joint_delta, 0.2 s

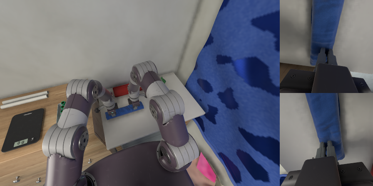R joints -5 46 28 84 0 23 -84, 469 -152 40, -1 0 -100, 100 -2 -1, 9. L joints -23 56 13 86 0 24 -69, 468 17 40, 1 0 -100, -100 3 -1, 9. Torso joints 733. Base. Head -20 52. Camera 13 -26 825, 58 -21 -79, -34 -94 0

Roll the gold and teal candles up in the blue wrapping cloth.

R501516490479500515499501 L504515491477500517496501 B500500500
